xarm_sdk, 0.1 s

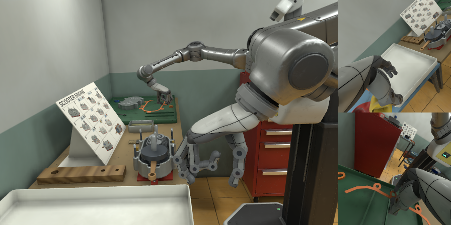R 574 -442 858, -2 -12 -99, -98 19 0, 8, tips 17 34 122, 18 68 123, 7 48 70, -11 45 63. L 459 598 1003, 0 0 -100, -97 25 0, 58, tips 13 -14 134, 26 -88 135, 7 -88 135, -11 -44 71. Base. Camera 527 974 1243, 1 -96 -30, -100 0 -4
right.set_servo_cartesian([574.4, -441.6, 857.9, 179.9, -6.8, -101.1])
right.set_gripper_position(69)
right.move_thumb(16.9, 33.6, 121.9)
right.move_index(18.1, 68.3, 123.3)
right.move_middle(7.2, 48.0, 70.3)
right.move_ring(-10.7, 45.3, 62.6)
left.set_servo_cartesian([458.9, 598.3, 1002.7, 179.9, 0.0, -104.7])
left.set_gripper_position(477)
left.move_thumb(12.6, -13.6, 133.6)
left.move_index(26.1, -87.9, 135.5)
left.move_middle(7.3, -88.3, 135.3)
left.move_ring(-10.6, -43.7, 71.2)
base.move(0.0, 0.0, 0.0)

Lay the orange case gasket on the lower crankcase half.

right.set_servo_cartesian([576.0, -414.8, 891.3, 179.9, -6.9, -110.6])
right.set_gripper_position(0)
right.move_thumb(16.9, 38.4, 120.2)
right.move_index(18.4, 63.5, 121.4)
right.move_middle(7.2, 48.1, 70.3)
right.move_ring(-10.6, 44.5, 63.2)
left.set_servo_cartesian([458.7, 598.6, 1002.4, 180.0, 0.0, -104.7])
left.set_gripper_position(481)
left.move_thumb(12.7, -13.3, 133.4)
left.move_index(26.1, -88.1, 135.5)
left.move_middle(7.3, -88.9, 135.3)
left.move_ring(-10.5, -43.7, 71.3)
base.move(0.1, -0.2, 0.0)
